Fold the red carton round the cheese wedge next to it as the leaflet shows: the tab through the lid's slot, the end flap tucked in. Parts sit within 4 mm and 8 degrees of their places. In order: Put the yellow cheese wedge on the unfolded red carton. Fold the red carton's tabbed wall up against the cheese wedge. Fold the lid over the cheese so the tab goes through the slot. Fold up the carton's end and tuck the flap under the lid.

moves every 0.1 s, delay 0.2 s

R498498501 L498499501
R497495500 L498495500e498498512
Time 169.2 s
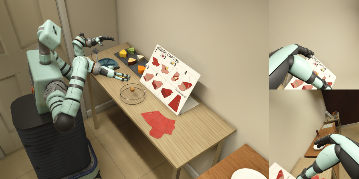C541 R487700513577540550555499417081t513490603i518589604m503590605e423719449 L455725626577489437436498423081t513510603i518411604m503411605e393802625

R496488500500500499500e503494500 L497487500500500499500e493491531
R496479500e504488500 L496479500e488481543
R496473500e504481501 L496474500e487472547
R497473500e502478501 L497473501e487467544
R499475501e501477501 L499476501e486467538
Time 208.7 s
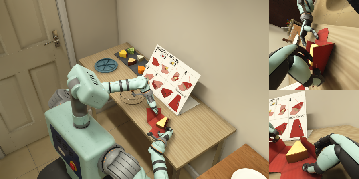C541 R542806508480552583593482533040t513513604i518566605m503566605e532785390 L530798540526596509457503590014t515478589i514439592m505464563e440755542

L501498499499496500500t499503501
L501497500499495499500i500505500
L501497500499494499500i500505500
L501497500499494499500i500505500
L501497499499494499500i501505500
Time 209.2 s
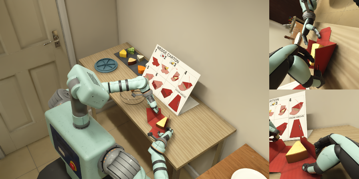C541 R542806508480552583593482533040t513513604i518566605m503566605e532785390 L530797540526596510450505587015t514481591i514445592m505464563e439756542

L501497499499494500500i501505500
L502497499498494499500i501505500
L502497499499494499500i500505500
Rt491494499 L502496499499494499500i500505500
L501497500499496499500i500505500
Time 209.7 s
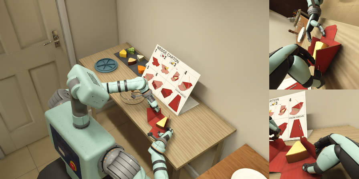C541 R542806508480552583593482533040t513513604i518566605m503566605e532785390 L532796539526596511440508580011t514482591i516453592m505464563e437757542

Lt499497499i500501499
Rt491495500 Lt500495499i501502498m500500498
Lt500493498i501503497m500500497
hold
Lt501494498i501504498m500500497
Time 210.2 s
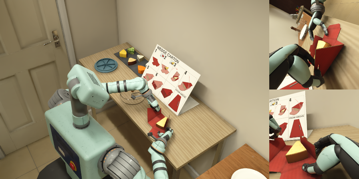C541 R542806508480552583593482533040t514513604i518566605m503566605e532785390 L532795539527596511438509578005t514477590i516457590m505464561e436757542

Li500504499m500500497
Lt500496499
Lt500497500i500503500m500500497
Lt500496499i501504498
Lt501495499i501505498m500500497
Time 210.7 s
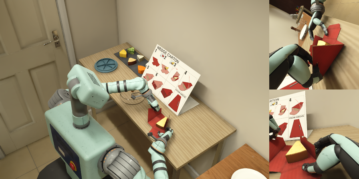C541 R542806508480552583593482533040t514513605i518566605m503566605e532785390 L532795539527596511438509578000t515473589i517460589m505464557e437757542

Lt501494498i501505497
Li501506497m500500498
Lt500493498m500499498
hold
L500500500i501506496
Lt501493497
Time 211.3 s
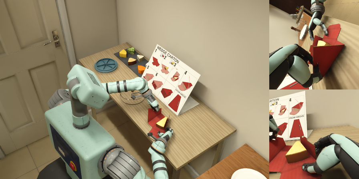C541 R542806508480552583593482533040t514513605i518566605m503566605e532785390 L532795539527596511438509578000t514472590i517461591m506463553e437757542

hold
L499499500
hold
Ri500499499 L500499499501500501500
L503500496502500501500
L506502493504501502500
Rt491494499 L506502491506502503500
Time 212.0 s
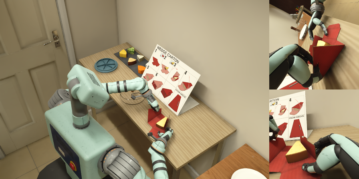C541 R542806508480552583593482533040t514513605i518566605m503566605e532785390 L532796539526596512438508578000t515472590i517461591m506462553e437757542

Ri501498500 L506501492508502503500
L505499494507501503500
L504496495505501502500
L502493495503501501500
Rt491495499i500498501 L502490495503501501500t500495498i501504497
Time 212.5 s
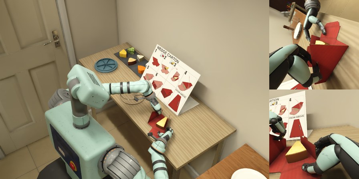C541 R542806508480552583593482533041t514513604i518566605m503566605e532785390 L535797536522595521439497579000t515472590i517462590m506462553e441755541

L504488495503501501500t500497499i501503498m500500501
L506488493502501501500
L508489491502501502500m500500502
L507491491502501501500i501503498m500500502
Ri499499500 L504494495m500500502
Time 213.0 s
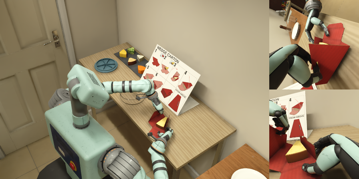C541 R542806508481552583593482533040t514513604i518565606m503566605e531785390 L538792533520594526441491580000t515472590i517461590m506463553e445752541

Rt491496500 L501497498501500500500
hold
L499499500
hold
Ri500499499 Lt500498499i501502498
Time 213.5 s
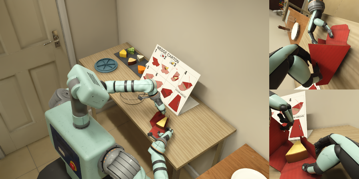C541 R542806508481552583593482533040t514513604i517565606m503566605e531785390 L540790531519594528442488580000t515472590i517461591m506463555e448750541

Lt500499500i500501500
Lt500501500i500499500
Ri501499500 Lt500502500
Lt500503500i500498501
Lt500503500i499497501
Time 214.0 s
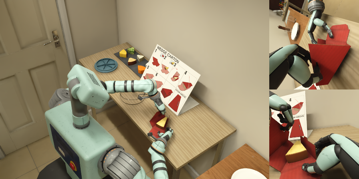C541 R542806508480552583593482533040t514513604i517566605m503566605e531785390 L540790531519594528442488580000t515473591i517460591m506463555e448750541

Ri500498500 Lt499507501i498491501m500500502
Lt498511500i497483500m500501504
Lt499518499i498484500m500500502
Rt490496499 Lt497521502i497480499m500500502
Ri500498500 Lt499516509i498480505m500500504
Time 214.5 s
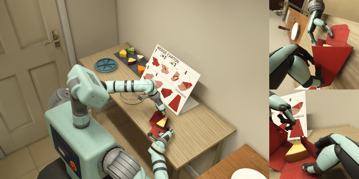C541 R542806508480552583593482533040t514513604i518566605m503566605e531785390 L540790531519594528442488580015t514483591i515448592m506463558e448750541

Lt499512513i499482509
hold
Rt490497500i500497500 Lt499503505
L498499501499500500500t500499502
L496499503497499499500t500498500
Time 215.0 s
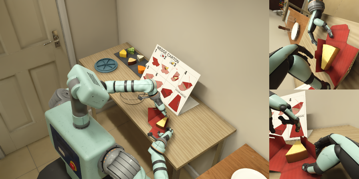C541 R542806508480552583593482533040t514513604i518566605m503566605e531785390 L540790531519594528442488580049t513505604i513423600m506463562e448750541

L493498507495498498500t500496498
Ri501498500 L489496513493498497500t500496496
L485495517491498496500t499498496
L484495517488497496500t499499497
L484496517485496497500t501499498
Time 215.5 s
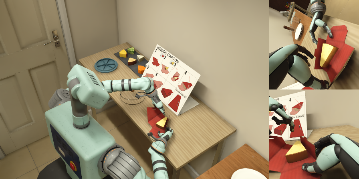C541 R542806508480552583593482533040t514513605i518566605m503566605e532785390 L536789535522595520439497579045t512500602i513423601m506463562e444751542

Rt490496499 L484497517484496497500t501499499
Ri500498500 L484498516484496497500
L484498516484496497500
Ri499498500 L484498516485496496500
L484501515486495495500
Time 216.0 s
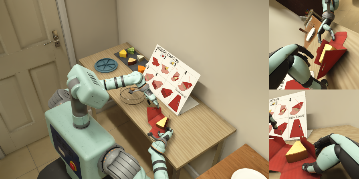C541 R542806508480552583593482533040t514513605i518566605m503566605e532785390 L528788543528596494434523572044t513499600i513423601m506463562e434755544

Rt490496499 L483506513487494494500
L482511510489492492500
L484512508492492492500e478516493
L491507504496495496500
hold
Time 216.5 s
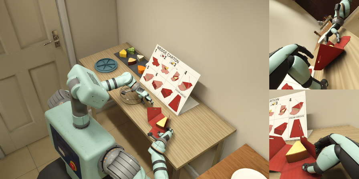C541 R542806508480552583593482533040t514513604i517566606m503566605e532785390 L519791550541588476431547555044t513499600i513423601m506463562e424762542

hold
L500499499
Ri501498499
R499502500500499499500 L498500498500500499500
R500503501500494499500 L494504493499500497500
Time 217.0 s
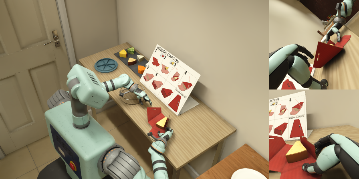C541 R542806508480552583593482533040t513513604i517566606m503566605e531785390 L518793551543587475431550552044t513499600i513423601m506463562e421764542

R500502502500492499500 L489507488497501496500
R500502501499495499500i500498500 L487505484497501496500
L489501483497500496500
R499502500 L499496484497500496500
Ri500500501 L510492484496500495500
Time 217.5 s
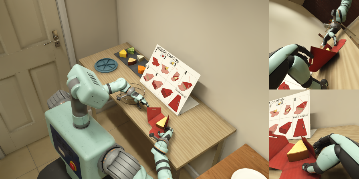C541 R542806508473552581590482541039t514513604i518564605m503566605e536782390 L513795545548583472434555551044t513499600i513423601m506463562e415768539

R500502500500500500500 L516490482496500496500
L518490480497500496500
L519493479498500496500
L518497479497500496500
L517501480496500495500
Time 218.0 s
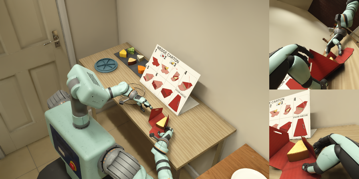C541 R542806508473552581590483541040t514513604i518565606m503566605e536782390 L520791535555577467439563547043t513499600i513423601m506463562e416772535

L517504481496500495500
Ri500500499 L515505482497500497500i500499500
L513505484499500499500
L511505487503500503500
L508505489505499506500
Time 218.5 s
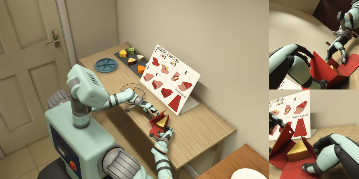C541 R542806508473552581590483541040t514513604i518566605m503566605e536782390 L531793524560571463444570543044t513499600i513423601m506463562e425778528

Ri500499501 L505510489505496507500
Rt491494500 L505513488505493507500e495499503
L506514489505495507500t504505502i500501500
L507514491503499506500t507508503
Rt492493500 L505512495501500503500t508514503
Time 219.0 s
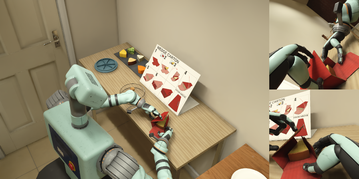C541 R541806508473552581589482541039t512515604i517566606m503566605e536782390 L532794520553581474433558546035t507490597i513422601m506463562e424775531

Ri501499500 Lt509521503
Rt491493499 Lt508527502
Lt507533501
Lt501511499
Lt497497500
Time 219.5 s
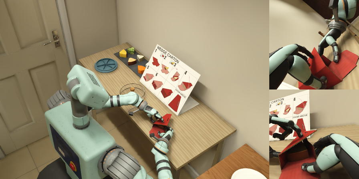C541 R542806508473551581590483541041t515513605i518566606m503566605e536782390 L534798519549584477430554547044t516500601i513423601m506463562e426774532

Rt490495499 Lt496491500
Ri500499499
hold
hold
L499500500t500495495i500505494
Rt490495499 L499501499499500499500t500494493
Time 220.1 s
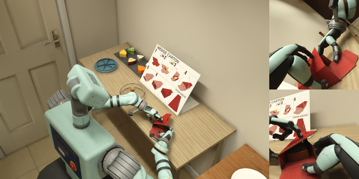C541 R542806508473552581590483541041t514513604i518566605m503566605e536782390 L534798519550583476430555546044t513499600i513423601m506463562e425774531

Ri499499500 L500502499i500504494
L500502500499500499500t499495500i500504500
Lt500490500i501511499m500500497
Rt490496500i500498501 L499501500499500499500t500500499i500501499m499500500
L499501500i500498498
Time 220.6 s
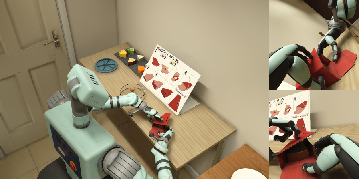C541 R542806508473552581590483541041t514513604i517566605m503566605e536782390 L534799519551582475431556546035t513493594i513428595m506463562e426775530

L499501500500500499500t500505500m500500502
Ri501498500 Lt500503499i500496499
Lt500501500
Rt490496499
hold
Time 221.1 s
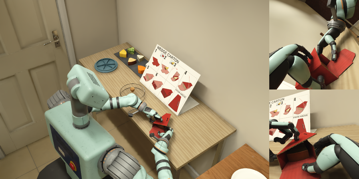C541 R542806508473552581590483541040t514513605i517566606m503566605e536782390 L534800519552581474432558545034t513493593i513429593m505463562e425776529

hold
L499500500
L498501501i499500501
L497502502
Ri500499499 L497502503i500501501
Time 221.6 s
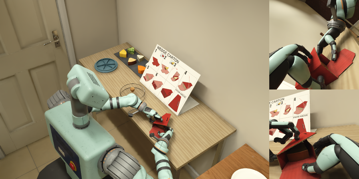C541 R542806508473552581590483541040t514513605i518565606m503566605e536782390 L534800519552581474432558545035t513493593i513427593m505463562e425776529

L497501502
L498500502i500502501
L498500503i500502500
Ri500498500 L497500503i500502500
hold
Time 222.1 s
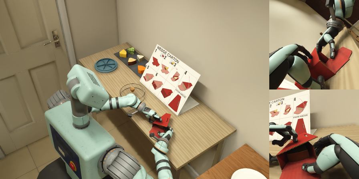C541 R542806508473552581590483541040t514513605i518566605m503566605e536782390 L532801520552581474432558545035t513493593i512427594m505463562e424777529

L499499500500500499500i500502500
hold
hold
hold
L499500500i501501499
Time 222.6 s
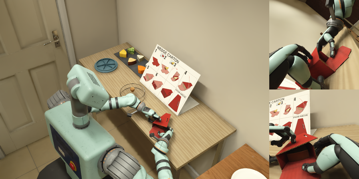C541 R542806508473552581590483541040t514513605i518566605m503566605e536782390 L532802521553581474432558545035t513493593i512429594m505463562e424777529

L498500501
L498500501
L499501501
Ri500498501
L499500500
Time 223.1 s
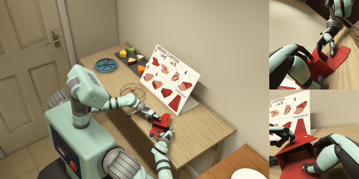C541 R542806508473552581590483541040t514513605i518566605m503566605e536782390 L531802521553581474432558545034t513493593i513429593m505463562e424777529

L500500499
L501500498
Rt490496499 L501500498i500500501
Ri501498499 L501500498
L501500498
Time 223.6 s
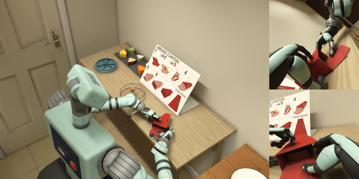C541 R542806508473552581590483541040t514513605i518566606m503566605e536782390 L532803521553581474432558545034t513493593i513429593m505463562e424777528

L501501498
L501501498
Ri500497500 L501501498
hold
Rt490497499 L500501499
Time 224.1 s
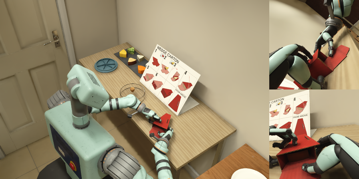C541 R542806508473552581590483541041t514513604i518566605m503566605e536782390 L532803520553581474432558545035t513493593i513429594m505463562e425778528

hold
Ri501496500
L500500499t500503502i500497503
L499495499t500506507i500493508
L499489501500500501500i500493508
Rt489498499 L502489504503500505500i500497504
L505493507506500508500i500501500
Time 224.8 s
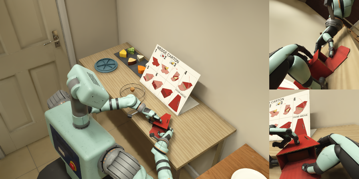C541 R542806508473551581590483541041t514512604i518566605m503566605e536782390 L532802520552581474432558545041t513497597i513423599m505463562e424778528

L506495508506499509500
Ri500496499 L506495509506499510500
L506495509507500510500
L506496508506500509500
Rt489499499i500496500 L503500505504500505500
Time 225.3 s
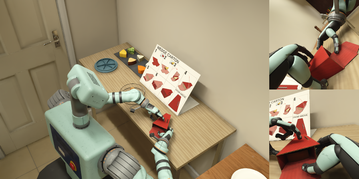C541 R542806508473551581590483541041t514512604i518566605m503566605e536782390 L535799525539591483424542550043t513499600i513423601m505463562e429769535

L501504501
L499506499500500500500
L499505500
R500499500498503505500t489499500 L499504500
R501497499496507510500t489499500i500495500
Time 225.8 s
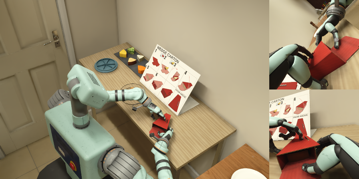C541 R542806508473552581590483541041t514513604i518566605m503566605e536782390 L536801526533593487422535551044t513499600i512421600m505463562e433766537

R503496498496507511500e503498503 Li501503501
R504496494497506508500t495500499e505496499
R501492483497502501500t498500499i501500500
R497489473496498494500t505501500i500503500 Li500505501
R495487470495497490500t508500501i500504500
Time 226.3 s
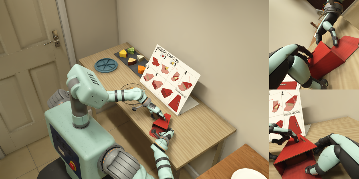C541 R543804505474553580595498532039t504512604i518562605m503566605e538780388 L536801527534593487422536551045t513499600i513420600m505463562e433766537

R495487471495497490500 Li500506501
R496492482
Rt502501500
Li501506502
hold
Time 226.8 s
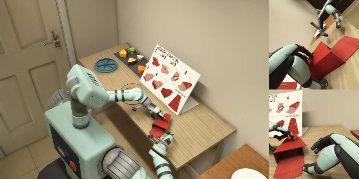C541 R541800493478561576593489536041t512512605i518565605m503566605e540777378 L536801526534593487422536551044t513499600i512421600m505463562e433766537

hold
Li501507501
hold
R500499501500500499500 Li501507500
hold
R500499500 Li501507500
hold
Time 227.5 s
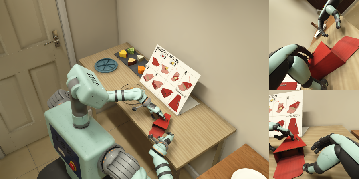C541 R541800494478561576592488536040t512513605i518566605m503566605e540777379 L536801526534593487422536551044t513499600i513422601m505463562e433766537

hold
R496498501497498494500t500505500i500495500m500495500
R492497502495496487500e506497508 Li501508501
R491497503494495484500t500505500i500495500
R491498503493495484500t500505500i500495500m500495500
R490498503494496484500t500504500i500496500m500495500
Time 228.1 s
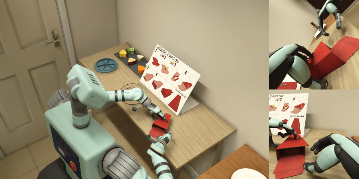C541 R539799494485569571588476542031t513517605i518561605m503561605e542776381 L536801526534593487422536551044t513499600i513422600m505463562e433766537

R490497503494496484500t500504499m500499500
R491497503493496484500t501513497i500492498m500496499
R491498503494495484500t500503500i500498500m500499500e504497511
R490498503494495485500t501507499i500495499m500497500e504497511 Li501509501
R490498503494496485500t500495501i500503501m500500501e503498512
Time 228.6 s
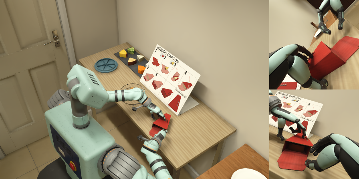C541 R535799496501578562575458551017t513526603i518554605m503557605e542777385 L536801526534593487422536551044t513499600i513422600m505463562e433766537

R490499503494496484500
R491499503493495484500m500501500
R491499503493495484500
R491500503493496485500i500501500
R492505506492497491500
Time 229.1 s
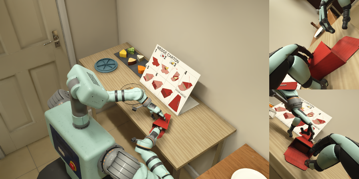C541 R530799497523582553552444564021t513523604i518556605m503556605e543776393 L536801526534593487422536551044t513499600i513422601m505463562e433766537

R493510509492497496500
R496507506494498499500 Li502510501
hold
hold
hold
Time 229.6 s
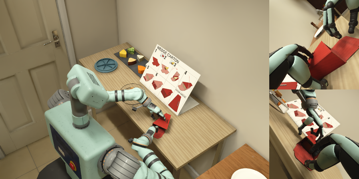C541 R527803500528585545545447572021t513523604i518557605m503557605e542777398 L536801526534593487422536551044t513499600i513422601m505463562e433766537

R500501500501500500500 L499506499
R501504501e503497501 L499507499i501510500
R501505501e503497501 L498507500
R501505501500499500500e501500500
R501503502e501500501 L498506500
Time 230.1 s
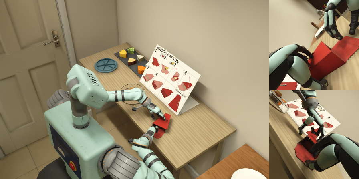C541 R527804500528585545544447572021t513523604i518557605m503557605e543776399 L536801526535593486422537551044t513499600i513421600m505463562e433766536

R502500503 L498506500i501512501
R503500504t499498501
R503499504 Li502513501
R502498503t499498501
R502497502 Li503514501
